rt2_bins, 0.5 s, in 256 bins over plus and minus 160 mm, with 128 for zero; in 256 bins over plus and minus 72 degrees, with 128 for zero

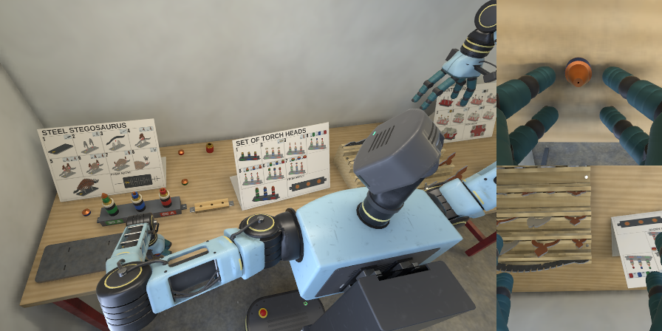R 327 -341 532, 0 0 -100, 0 100 0, 112, tips 19 -66 131, 19 66 131, -19 66 131, -19 -66 131. L 249 540 19, 1 0 -100, 1 -100 0, 35, tips 19 25 131, 19 -26 131, -19 -26 131, -19 26 131. Base. Camera -181 344 922, 66 -17 -74, -20 -98 5

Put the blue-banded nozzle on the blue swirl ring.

0 128 128 128 128 128 128 0 128 128 128 128 128 128 128 128 128 128 128 128 128 128 128 128 128 128 255 128 120 128 128 135 129 128 139 129 128 117 128 128 128 128
